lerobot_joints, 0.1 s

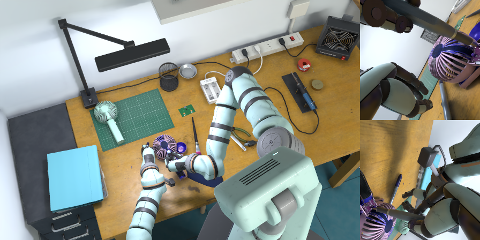R joints 58 61 -104 135 17 -104 75, 377 -231 123, 57 -58 -58, 65 75 -12, 2, tips 12 29 104, 13 50 106, 6 37 54. L joints 62 -2 -86 56 -4 -29 75, 478 -218 53, 42 -23 -88, -43 81 -41, 9, tips 12 -29 104, 17 -50 105, 4 -50 105. Torso joints 300. Camera 103 288 1460, 20 -44 -88, -91 -42 0
{"right_j1.pos": 57.8, "right_j2.pos": 61.1, "right_j3.pos": -103.7, "right_j4.pos": 135.2, "right_j5.pos": 16.7, "right_j6.pos": -103.7, "right_j7.pos": 74.9, "right_grip.pos": 2, "right_thumb_x.pos": 12.0, "right_thumb_y.pos": 28.9, "right_thumb_z.pos": 104.2, "right_index_x.pos": 13.1, "right_index_y.pos": 49.6, "right_index_z.pos": 105.8, "right_middle_x.pos": 5.7, "right_middle_y.pos": 37.2, "right_middle_z.pos": 54.5, "left_j1.pos": 62.1, "left_j2.pos": -1.9, "left_j3.pos": -85.9, "left_j4.pos": 55.9, "left_j5.pos": -3.6, "left_j6.pos": -29.3, "left_j7.pos": 75.5, "left_grip.pos": 11, "left_thumb_x.pos": 12.5, "left_thumb_y.pos": -28.6, "left_thumb_z.pos": 104.3, "left_index_x.pos": 17.4, "left_index_y.pos": -50.1, "left_index_z.pos": 105.4, "left_middle_x.pos": 3.6, "left_middle_y.pos": -50.0, "left_middle_z.pos": 105.3, "t1.pos": 299.8}

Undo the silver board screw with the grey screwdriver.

{"right_j1.pos": 58.0, "right_j2.pos": 60.9, "right_j3.pos": -104.3, "right_j4.pos": 134.8, "right_j5.pos": 16.4, "right_j6.pos": -103.5, "right_j7.pos": 75.3, "right_grip.pos": 0, "right_thumb_x.pos": 12.6, "right_thumb_y.pos": 36.3, "right_thumb_z.pos": 101.9, "right_index_x.pos": 13.9, "right_index_y.pos": 41.4, "right_index_z.pos": 103.7, "right_middle_x.pos": 5.7, "right_middle_y.pos": 37.2, "right_middle_z.pos": 54.0, "left_j1.pos": 62.1, "left_j2.pos": -1.9, "left_j3.pos": -85.9, "left_j4.pos": 56.0, "left_j5.pos": -3.6, "left_j6.pos": -29.4, "left_j7.pos": 75.5, "left_grip.pos": 10, "left_thumb_x.pos": 12.4, "left_thumb_y.pos": -28.9, "left_thumb_z.pos": 104.5, "left_index_x.pos": 18.2, "left_index_y.pos": -49.8, "left_index_z.pos": 105.9, "left_middle_x.pos": 3.6, "left_middle_y.pos": -50.4, "left_middle_z.pos": 105.6, "t1.pos": 299.7}
